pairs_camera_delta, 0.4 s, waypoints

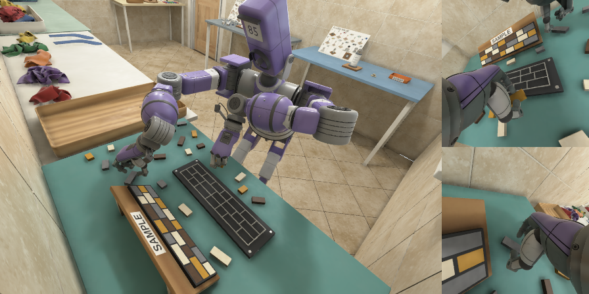R -301 94 736, -10 76 64, -98 -17 5, 20, tips 17 22 107, 17 71 108, 6 44 74, -10 40 66. L -9 61 784, -8 73 68, 43 -59 69, 9, tips 18 -30 107, 18 -62 108, 6 -45 63, -10 -43 56. Base. Camera 605, 10 -76 -64

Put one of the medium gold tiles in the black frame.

R: position x=+0 y=+0 z=+0 grip=+1 thumb thumb_x=+0 thumb_y=+1 thumb_z=+0 index index_x=+0 index_y=+1 index_z=+0 middle middle_x=+0 middle_y=+0 middle_z=+0 ring ring_x=+0 ring_y=+0 ring_z=+0 | L: position x=-18 y=+17 z=-22 rotation rx=+0.1 ry=+12.6 rz=+9.7 grip=-9 thumb thumb_x=+0 thumb_y=-4 thumb_z=-3 index index_x=+1 index_y=+7 index_z=-3 middle middle_x=+0 middle_y=+0 middle_z=+0 ring ring_x=+0 ring_y=+0 ring_z=+0 | base forward=+0 left=+0 turn_left=+0.0
